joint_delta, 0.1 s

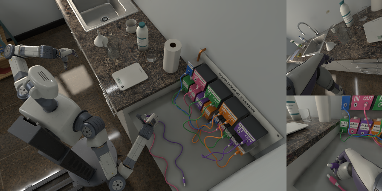R joints -38 33 43 132 65 -61 33, 363 -390 45, 25 53 -81, 90 -43 -1, 0, tips 8 46 120, 18 46 122, 6 45 63, -10 43 56, -22 42 51. L joints 93 60 -60 140 79 -103 75, 402 198 272, 0 0 -100, -100 0 0, 96, tips 15 12 123, 21 -106 124, 4 -106 125, -13 -107 122, -28 -104 102. Torso joints 632. Base. Camera -152 -688 1375, 42 26 -87, 47 -88 -4

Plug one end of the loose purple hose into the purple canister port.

R562463429532305475668500t509510496i501491496m500500500r500500500l501499500 B500500500
